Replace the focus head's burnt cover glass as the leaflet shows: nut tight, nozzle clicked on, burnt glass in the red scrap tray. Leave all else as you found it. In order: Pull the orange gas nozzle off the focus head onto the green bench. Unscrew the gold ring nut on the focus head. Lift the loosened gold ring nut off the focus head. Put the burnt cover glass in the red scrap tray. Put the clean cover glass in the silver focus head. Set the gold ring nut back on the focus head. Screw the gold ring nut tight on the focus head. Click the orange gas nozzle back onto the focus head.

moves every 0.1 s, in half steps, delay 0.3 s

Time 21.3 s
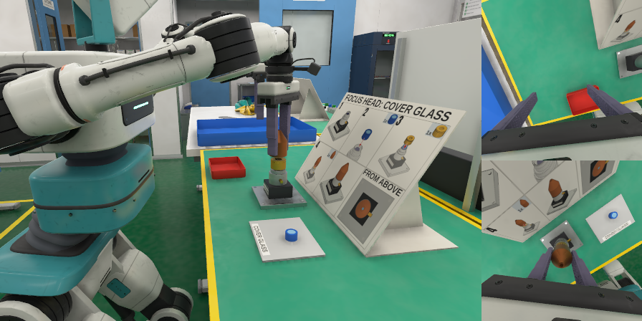C517 R525553440501600500442500418046e497494370 L516542519500600500501500400128e443477538

hold
R502500500
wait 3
R488498498
R472498495
R449498492
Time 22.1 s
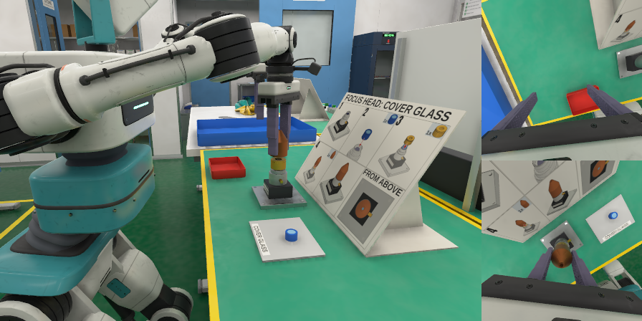C517 R525553440501600500442500418046e497494371 L516542519500600500501500400128e443477538

R427498490
R413504488
R409518487e500490474
R423546489
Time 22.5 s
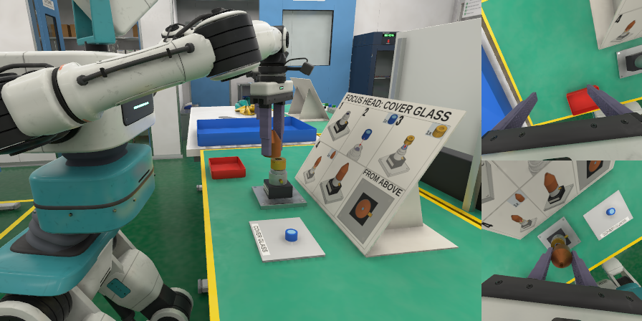C517 R519553439501600500442501418046e497493367 L516542519500600500501500400128e443477538

R444572493
R470588495
R490592498
R498580500
